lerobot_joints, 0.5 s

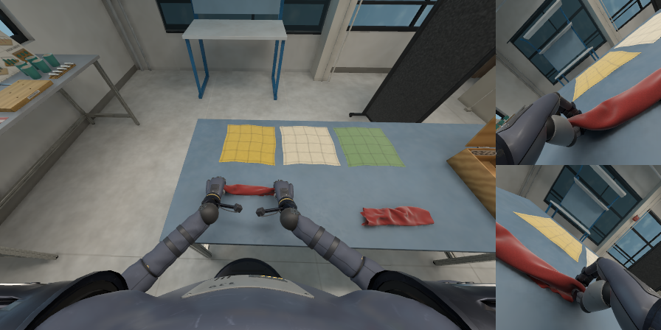R joints 1 28 -47 103 -38 -51 74, 474 -133 22, 40 -1 -92, 92 -2 40, 0, tips 16 43 122, 21 58 125, 4 57 125, -12 52 122, -27 55 109. L joints -1 21 -39 100 -36 -45 64, 491 118 22, 40 0 -92, -92 2 -40, 0, tips 16 -43 123, 22 -57 125, 4 -57 124, -12 -52 122, -27 -54 109. Torso joints 834. Base. Head 0 54. Camera 123 0 716, 58 0 -81, 0 -100 0
{"right_j1.pos": 1.1, "right_j2.pos": 27.8, "right_j3.pos": -47.0, "right_j4.pos": 102.7, "right_j5.pos": -38.2, "right_j6.pos": -50.9, "right_j7.pos": 74.1, "right_grip.pos": 0, "right_thumb_x.pos": 15.7, "right_thumb_y.pos": 42.7, "right_thumb_z.pos": 122.1, "right_index_x.pos": 20.8, "right_index_y.pos": 57.9, "right_index_z.pos": 125.1, "right_middle_x.pos": 3.6, "right_middle_y.pos": 57.3, "right_middle_z.pos": 124.7, "right_ring_x.pos": -12.5, "right_ring_y.pos": 52.3, "right_ring_z.pos": 121.7, "right_little_x.pos": -27.3, "right_little_y.pos": 54.6, "right_little_z.pos": 109.4, "left_j1.pos": -1.0, "left_j2.pos": 21.0, "left_j3.pos": -39.5, "left_j4.pos": 99.9, "left_j5.pos": -36.4, "left_j6.pos": -44.8, "left_j7.pos": 63.8, "left_grip.pos": 0, "left_thumb_x.pos": 16.0, "left_thumb_y.pos": -42.8, "left_thumb_z.pos": 122.6, "left_index_x.pos": 21.6, "left_index_y.pos": -57.3, "left_index_z.pos": 125.3, "left_middle_x.pos": 3.7, "left_middle_y.pos": -56.7, "left_middle_z.pos": 124.4, "left_ring_x.pos": -12.3, "left_ring_y.pos": -52.5, "left_ring_z.pos": 121.8, "left_little_x.pos": -27.5, "left_little_y.pos": -54.0, "left_little_z.pos": 109.4, "t1.pos": 834.4, "forward.pos": 0.0, "left.pos": 0.0, "turn_left.pos": 0.0, "pan.pos": 0.0, "tilt.pos": 54.3}

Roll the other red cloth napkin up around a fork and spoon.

{"right_j1.pos": 4.0, "right_j2.pos": 28.8, "right_j3.pos": -47.4, "right_j4.pos": 105.3, "right_j5.pos": -25.5, "right_j6.pos": -56.2, "right_j7.pos": 66.4, "right_grip.pos": 30, "right_thumb_x.pos": 14.7, "right_thumb_y.pos": 25.5, "right_thumb_z.pos": 124.6, "right_index_x.pos": 20.9, "right_index_y.pos": 68.0, "right_index_z.pos": 125.6, "right_middle_x.pos": 4.0, "right_middle_y.pos": 67.3, "right_middle_z.pos": 125.6, "right_ring_x.pos": -12.5, "right_ring_y.pos": 64.9, "right_ring_z.pos": 121.6, "right_little_x.pos": -28.8, "right_little_y.pos": 69.3, "right_little_z.pos": 109.4, "left_j1.pos": 2.4, "left_j2.pos": 22.4, "left_j3.pos": -40.7, "left_j4.pos": 102.2, "left_j5.pos": -23.5, "left_j6.pos": -52.0, "left_j7.pos": 56.3, "left_grip.pos": 30, "left_thumb_x.pos": 14.9, "left_thumb_y.pos": -25.7, "left_thumb_z.pos": 124.4, "left_index_x.pos": 21.0, "left_index_y.pos": -67.6, "left_index_z.pos": 125.3, "left_middle_x.pos": 3.7, "left_middle_y.pos": -67.2, "left_middle_z.pos": 125.2, "left_ring_x.pos": -12.3, "left_ring_y.pos": -66.6, "left_ring_z.pos": 121.7, "left_little_x.pos": -27.5, "left_little_y.pos": -67.0, "left_little_z.pos": 109.4, "t1.pos": 834.4, "forward.pos": 0.0, "left.pos": 0.0, "turn_left.pos": 0.0, "pan.pos": -0.1, "tilt.pos": 54.3}
